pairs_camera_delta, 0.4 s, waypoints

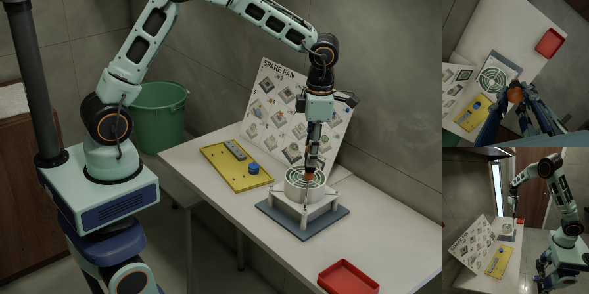R 230 20 1264, -1 84 54, -5 54 -84, 32. Base. Camera 955, 0 -84 -54

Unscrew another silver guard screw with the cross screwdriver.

position x=+0 y=+2 z=+1 rotation rx=+0.0 ry=+0.1 rz=+0.0 grip=-32 | base forward=+0 left=+0 turn_left=+0.0
